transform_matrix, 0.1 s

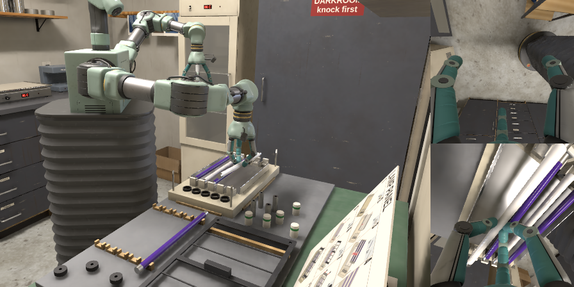R 511 -234 947, -2 -2 -100, -82 57 0, 8, tips 0 -18 145, 2 7 145, -8 7 142. L 394 377 1141, 0 0 -100, 0 -100 0, 142, tips 0 82 147, 71 -41 147, -71 -41 147. Base. Camera 309 -1301 1359, 10 95 -30, 99 -10 2
right matrix: -0.574 -0.819 -0.018 0.511 -0.818 0.574 -0.019 -0.234 0.026 0.004 -1.000 0.947; gripper: 0.008; thumb: 0.000 -0.018 0.145; index: 0.002 0.007 0.145; middle: -0.008 0.007 0.142
left matrix: 1.000 0.000 -0.002 0.394 0.000 -1.000 -0.001 0.377 -0.002 0.001 -1.000 1.141; gripper: 0.142; thumb: 0.000 0.082 0.147; index: 0.071 -0.041 0.147; middle: -0.071 -0.041 0.147
base: 0.000 0.000 0.000

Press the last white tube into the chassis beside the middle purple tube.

right matrix: -0.540 -0.842 -0.024 0.510 -0.841 0.540 -0.032 -0.238 0.040 0.002 -0.999 0.943; gripper: 0.025; thumb: 0.000 0.011 0.127; index: -0.027 -0.016 0.112; middle: 0.018 -0.010 0.119
left matrix: 1.000 0.000 -0.001 0.393 0.000 -1.000 0.000 0.377 -0.001 0.000 -1.000 1.141
